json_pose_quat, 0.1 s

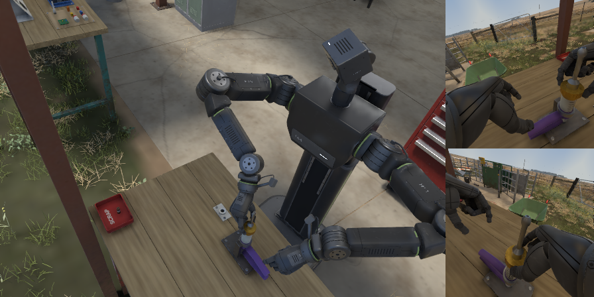R 503 58 974, -4 48 -87, 100 8 0, 21, tips 8 16 104, 13 64 105, 6 37 54, -8 34 49, -18 33 44. L 524 177 983, -8 -46 -88, -98 18 0, 30, tips 12 -10 105, 13 -69 105, 6 -36 62, -8 -34 55, -18 -33 50. Base. Camera 1005 346 1930, -51 -45 -73, -73 68 9
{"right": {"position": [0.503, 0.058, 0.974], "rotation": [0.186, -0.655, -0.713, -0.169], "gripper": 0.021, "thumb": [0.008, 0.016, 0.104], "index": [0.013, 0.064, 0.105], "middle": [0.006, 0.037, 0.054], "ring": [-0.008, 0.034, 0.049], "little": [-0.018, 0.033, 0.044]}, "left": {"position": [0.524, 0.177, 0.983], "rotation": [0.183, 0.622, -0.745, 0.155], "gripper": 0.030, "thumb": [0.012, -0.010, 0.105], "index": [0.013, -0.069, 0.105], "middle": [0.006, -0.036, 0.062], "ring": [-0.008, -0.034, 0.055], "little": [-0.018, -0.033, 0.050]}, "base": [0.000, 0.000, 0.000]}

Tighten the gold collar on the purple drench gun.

{"right": {"position": [0.504, 0.057, 0.973], "rotation": [0.163, -0.739, -0.624, -0.195], "gripper": 0.007, "thumb": [0.019, 0.054, 0.089], "index": [0.019, 0.024, 0.087], "middle": [0.006, 0.038, 0.053], "ring": [-0.009, 0.035, 0.047], "little": [-0.018, 0.034, 0.043]}, "left": {"index": [0.013, -0.068, 0.105], "ring": [-0.008, -0.034, 0.054]}}
